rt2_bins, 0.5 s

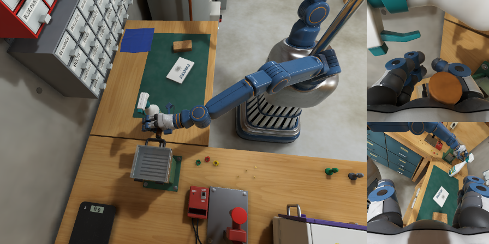R 446 -52 1200, -3 89 -45, 89 23 40, 115, tips 0 -72 116, 15 70 117, -15 70 117. L 757 555 1057, 96 18 -22, -23 0 -97, 9, tips 0 18 116, 15 -14 117, -16 -13 117. Camera 515 808 1762, 13 -37 -92, -99 -12 -9

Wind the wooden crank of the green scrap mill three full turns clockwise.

0 128 128 128 128 128 128 0 128 128 128 128 128 128 128 128 128 115 126 125 128 128 128 154 128 135 128 128 120 128 128 120 128
